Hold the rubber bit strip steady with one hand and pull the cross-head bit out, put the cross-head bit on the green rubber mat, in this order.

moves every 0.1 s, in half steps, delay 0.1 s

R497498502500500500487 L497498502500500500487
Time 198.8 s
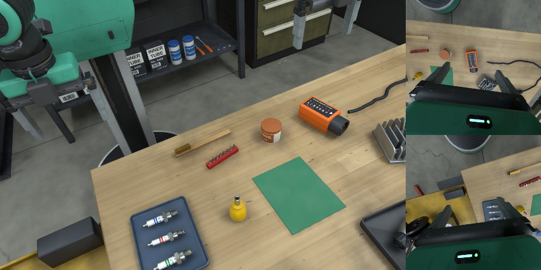C547 R430588344500600500594500533110e345569335 L557585396500600500594500534110e558568480

R505502504504508502500e507494500 L486502491497498500500e500498490
R520510507510520503480e514484499 L471510475496496498486e501498484
R537518512520534503500e522472499 L450522455492494496500e499508466
R548526516525546503486e522462499 L433534435489490496486e497522450
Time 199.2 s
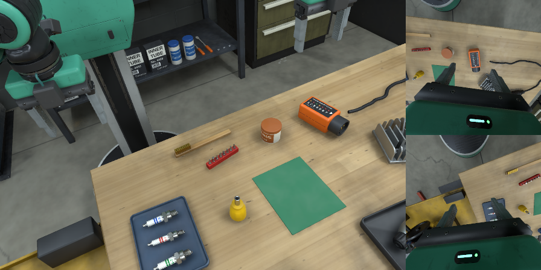C547 R432589345498600504596501526084e347568335 L554586393500600499594500535084e558568479

R555528519528554501500e524456499 L423540425489488496500
R556528518529556498487e520480500 L419542423488488494487e491534432
R556528518531556494500e520516503 L420544425486490495500
R556530520530556490487 L419544426486490495487
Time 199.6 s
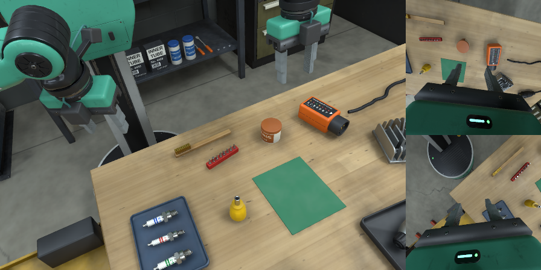C547 R443595348502597523599501490057e351561335 L540594378505600491590500543057e557574467

R556534520529556488500 L420550428488488494500
R556532518528556487486 L423552428488488494486
R556534518527556482500 L424558427487488492500
R555534519524556479500 L428564432487488492500
